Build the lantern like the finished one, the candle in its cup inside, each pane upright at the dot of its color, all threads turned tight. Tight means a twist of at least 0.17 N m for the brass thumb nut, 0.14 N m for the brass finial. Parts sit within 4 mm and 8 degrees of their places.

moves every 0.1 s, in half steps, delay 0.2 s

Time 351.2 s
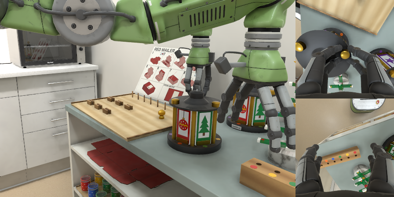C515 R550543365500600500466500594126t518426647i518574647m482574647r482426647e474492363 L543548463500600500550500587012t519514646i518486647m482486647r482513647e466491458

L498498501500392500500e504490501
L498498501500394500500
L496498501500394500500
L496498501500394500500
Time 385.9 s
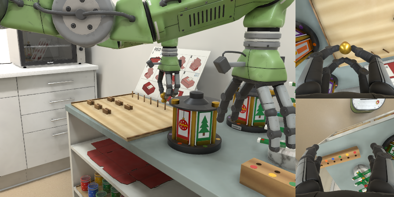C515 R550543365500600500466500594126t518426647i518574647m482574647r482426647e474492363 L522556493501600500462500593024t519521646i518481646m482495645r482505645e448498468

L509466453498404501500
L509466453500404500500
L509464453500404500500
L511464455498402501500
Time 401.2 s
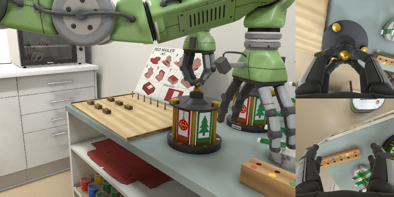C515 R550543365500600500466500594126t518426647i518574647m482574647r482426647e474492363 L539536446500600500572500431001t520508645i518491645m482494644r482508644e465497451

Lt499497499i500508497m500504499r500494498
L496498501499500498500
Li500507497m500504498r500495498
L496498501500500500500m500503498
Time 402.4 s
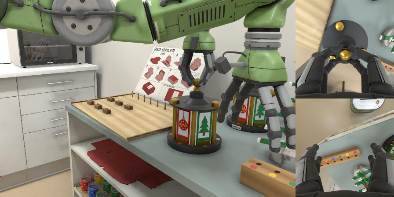C515 R550543365500600500466500594126t518426647i518574647m482574647r482426647e474492363 L539536446500600500591500459018t519517646i518483647m482484646r482516646e465495451

L496498501500394500500t500499500i500501500r500498500
L496498501500394500500
L496498501500394500500
L496500501500394500500
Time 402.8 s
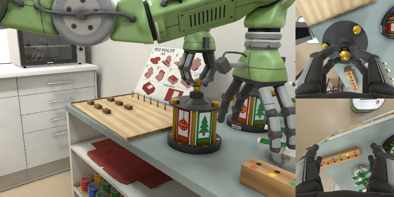C515 R550543365500600500466500594126t518426647i518574647m482574647r482426647e474492363 L539535446500600500593500538021t518518646i518481647m482482646r482519647e464491451

L498498501500394500500
L498498501500394500500e500488500
L496498501500394500500
L496498501500394500500
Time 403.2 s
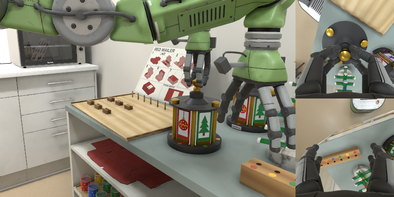C515 R550543365500600500466500594126t518426647i518574647m482574647r482426647e474492363 L539536446499600500538500593020t519518646i518482647m482482646r482518647e463486451

L496498501500394500500
L496500501500394500500
L496500501500394500500
L498498501500394500500e500488500
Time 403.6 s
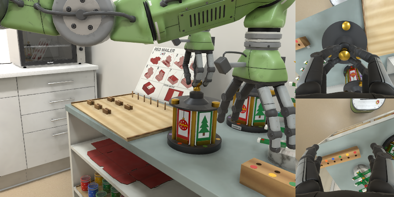C515 R550543365500600500466500594126t518426647i518574647m482574647r482426647e474492363 L539535446500600500459500591020t519518646i518482647m482482646r482518647e462483451

L498498501500394500500e502498499
L496498501500394500500e502502499
L496498501500394500500e502500499
L496498501500394500500e502498499
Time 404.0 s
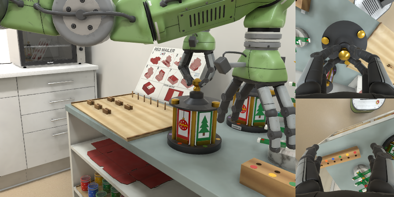C515 R550543365500600500466500594126t518426647i518574647m482574647r482426647e474493363 L539536446500600500406500534020t519518646i518482647m482482646r482518647e462480451

L499498503500394500500e502500499
L499498503502394499500e502502499
L496498501502394499500
L496498499500394500500
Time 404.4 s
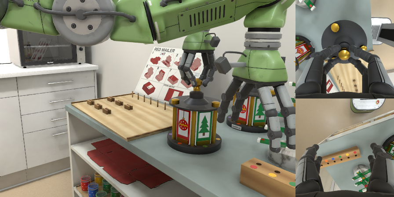C515 R550543365500600500466500594126t518426647i518574647m482574647r482426647e474492363 L539536446500600500410500456020t519518646i518482647m482482646r482518647e462480451

L497498499499394498500
L498498501499394498500
L496500501500418500500
L497498503500460500500
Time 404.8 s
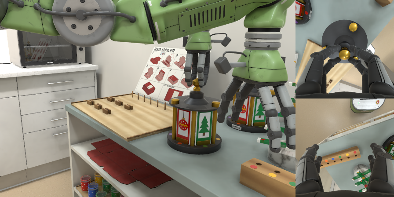C515 R550543365500600500466500594126t518426647i518574647m482574647r482426647e474493363 L539535446500600500469500405020t519518646i518482647m482482646r482518647e461477451

hold
hold
L496500501
Lt500495500i500505500m500504500r500495500
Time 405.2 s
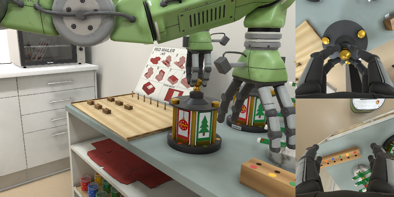C515 R550543365500600500466500594126t518426647i518574647m482574647r482426647e474493363 L539535446500600500506500400020t519518646i518482647m482482646r482518647e461475451

hold
Lt500495500i500505500m500505500r500495500
Lt500495500i500505500m500505500r500495500
Lt500501500m500505500
Lt500495498i500508497m500506498r500493497
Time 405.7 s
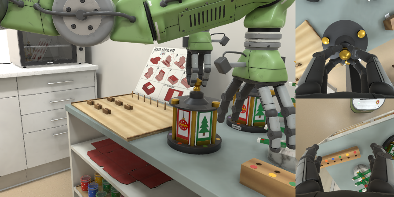C515 R550543365500600500466500594126t518426647i518574647m482574647r482426647e474493363 L539535446500600500506500400012t519514647i518486647m482486646r482513647e461475451

Lt500488495i500517492m500514493r500484492
Lt500484493i500521489m500519490r500480489
L496498501500524500500i500520490m500516492r500481491
L496496501500568500500t499489495i500518492m500513494r500483493
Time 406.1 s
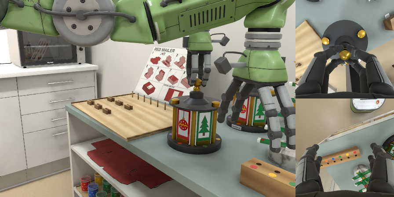C515 R550543365500600500466500594126t518426647i518574647m482574647r482426647e474493363 L539536446500600500506500400004t519510646i518490646m482493644r482508645e461475451

L496496501500600500500i500516493m500511495r500485494
L496496501500610500500
L496496499500610500500i500517492m500512494r500485493
L496498499500610500500i500518492m500513494
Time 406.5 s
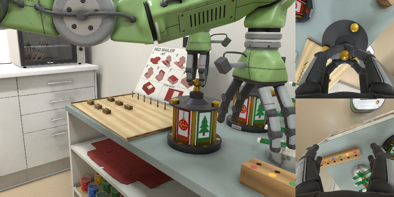C515 R551543365500600500466500594126t518426647i518574647m482574647r482426647e474493363 L539536446500600500453500412002t520508645i518491646m482494644r482507645e461477451

L496498501500610500500
L494496500498610501500t499492496i500515493m500510495r500488494
L494498500498610501500t499493497i500514494m500509496r500489495
L496498501500610500500i500514494m500509496r500490495
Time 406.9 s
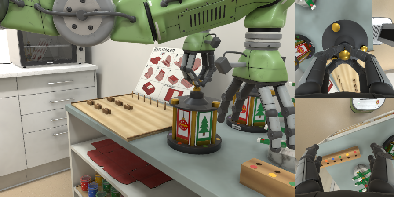C515 R551543365500600500466500594126t518426647i518574647m482574647r482426647e474493363 L539536446500600500403500475002t519508645i518490646m482493644r482506645e462480451

L494496500500610500500t499494498i500513495m500508497r500491496
L494498500500610500500i500512495m500507497
L494498500500610500500t499495498i500512495m500507497r500492496
L494498500500610500500t499496498i500510496m500505498r500494497
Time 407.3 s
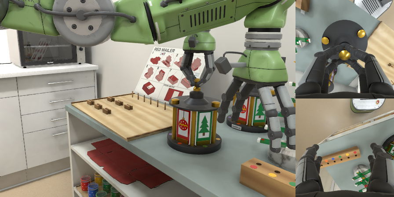C515 R551543365500600500466500594126t518426647i518574647m482574647r482426647e474493363 L539536446500600500416500554002t520508645i518490646m482493645r482506645e462484451

L494498500500610500500t499498499i500508497m500503499r500496498
L494498502500610500500i500506498m500502500r500497499
L494498502500610500500t499498499m500501500r500497499
L494498502500610500500
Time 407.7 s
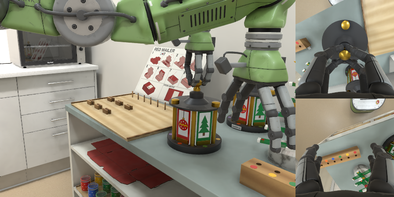C515 R551543365500600500466500594126t518426647i518574647m482574647r482426647e474493363 L539536446500600500483500599003t519509646i518490646m482493645r482507645e463487451

L494498502500610500500t499498499i500505498r500497499
L495498504500610500500t499498499m500500499r500498499
L495498504500610500500m500499500
L495498504502610499500
